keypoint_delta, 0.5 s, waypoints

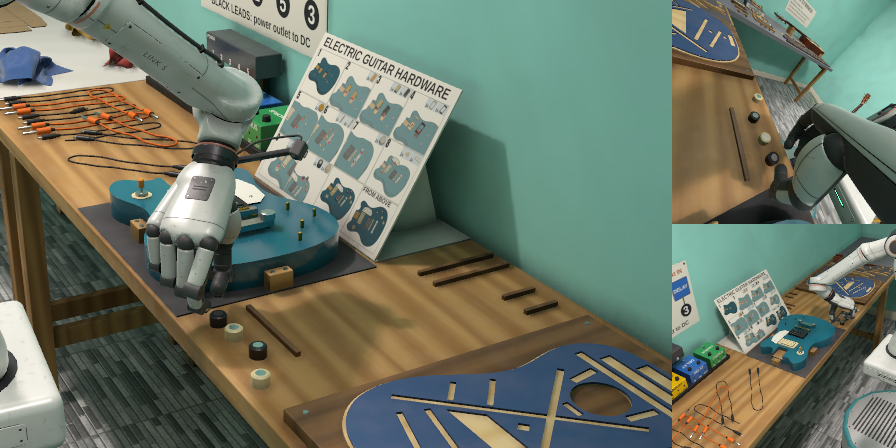R -160 692 1273, -1 100 -6, -25 -6 -97, 17, tips 24 39 155, 24 94 156, 9 62 105, -14 57 93, -30 56 85. Base. Camera 1520, 1 41 91, 100 -2 0

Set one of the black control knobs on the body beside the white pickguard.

R509535495499499501499499501t500500501i500499500m500500500r500500499l500500499 B500500500
